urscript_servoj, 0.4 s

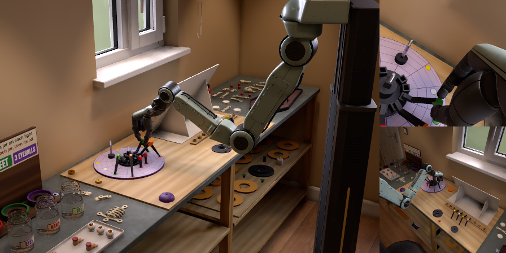R joints 16 20 101 -11 -84 15, 668 -192 91, 4 -2 -100, 83 -55 4, 5, tips 19 39 148, 21 73 150, 8 53 77, -13 51 69. Torso joints 584. Base. Camera 281 1857 979, 9 -92 -37, -100 -10 1
servoj([0.2839, 0.3512, 1.7702, -0.1849, -1.4593, 0.2621])
rq_move(244)
set_thumb([0.019, 0.039, 0.148])
set_index([0.021, 0.073, 0.150])
set_middle([0.008, 0.053, 0.077])
set_ring([-0.013, 0.051, 0.069])
set_torso([0.584])
set_base([0.000, 0.000, 0.0000])

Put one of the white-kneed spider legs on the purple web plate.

servoj([0.2833, 0.3686, 1.7901, -0.1844, -1.4954, 0.2555])
rq_move(235)
set_thumb([0.019, 0.037, 0.148])
set_index([0.021, 0.076, 0.150])
set_middle([0.008, 0.053, 0.084])
set_ring([-0.013, 0.048, 0.078])
set_base([0.000, 0.000, -0.0004])
